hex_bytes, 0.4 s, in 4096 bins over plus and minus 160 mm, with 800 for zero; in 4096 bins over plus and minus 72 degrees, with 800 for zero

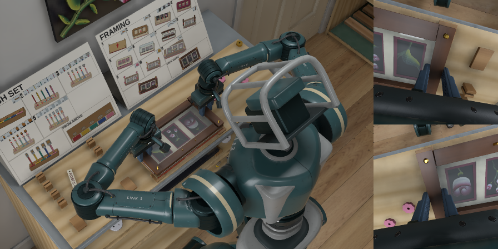R 115 1530 1078, 0 100 -1, -74 0 -67, 25. L -90 1537 895, -1 100 1, -74 0 -67, 25. Base. Camera 1588, 3 83 55, 100 -3 0

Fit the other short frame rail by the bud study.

7F97FF81A800800800E11800800800800800800E24800800800
